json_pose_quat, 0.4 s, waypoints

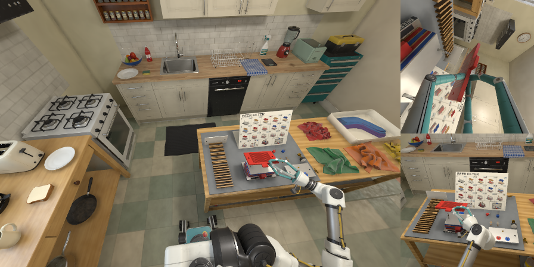R 399 -489 222, 73 67 -10, 20 -6 98, 3, tips 0 -11 197, 3 5 197, -4 5 197. Base. Camera 86 -21 997, 60 -6 -79, -11 -99 -1
{"arm": {"position": [0.399, -0.489, 0.222], "rotation": [0.212, 0.358, 0.651, 0.635], "gripper": 0.003, "thumb": [0.000, -0.011, 0.197], "index": [0.003, 0.005, 0.197], "middle": [-0.004, 0.005, 0.197]}, "base": [0.000, 0.000, 0.000]}

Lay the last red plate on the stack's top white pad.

{"arm": {"position": [0.386, -0.534, 0.186], "rotation": [0.301, 0.274, 0.611, 0.679], "gripper": 0.047, "thumb": [0.000, 0.020, 0.183], "index": [-0.031, -0.018, 0.174], "middle": [0.031, -0.018, 0.174]}}
